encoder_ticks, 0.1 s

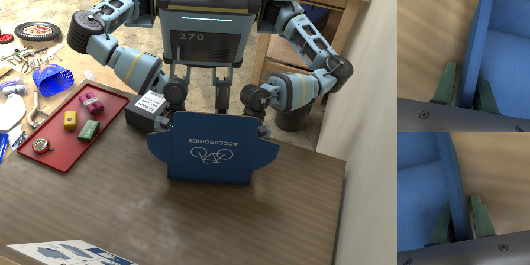R joints 129 22 -115 101 -113 65 -91, 579 -93 20, 47 -4 -88, -3 -100 2, 22. L joints 101 35 -80 103 51 -83 65, 589 148 21, 47 1 -88, -4 -100 -3, 22. Torso joints 396. Base. Camera 1291 -36 906, -68 2 -73, -2 100 5
3514,2301,736,3194,757,2793,1009,22,3202,2445,1135,3223,2630,1109,2791,22,396,0,0,2048

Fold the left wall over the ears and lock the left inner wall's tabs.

3527,2307,731,3235,724,2811,1048,22,3204,2458,1137,3260,2610,1096,2810,23,395,0,0,2048
